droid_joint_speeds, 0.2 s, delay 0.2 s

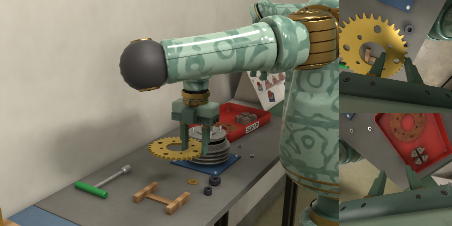R joints 83 70 -78 129 124 -113 35, 358 -295 1052, 0 0 -100, 87 -50 0, 45. L joints 87 51 -103 133 103 -95 28, 320 191 964, -1 1 -100, -100 -9 1, 44. Torso joints 390. Base. Camera -196 1081 1402, 53 -79 -32, -83 -56 0

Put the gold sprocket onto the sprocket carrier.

[0.00, 0.00, 0.00, 0.00, 0.00, 0.00, 0.00, 0.59, 0.28, -0.89, 0.16, -0.43, 0.48, -0.07, 0.44, 0.69, 0.001, 0.000, 0.000, 0.00]
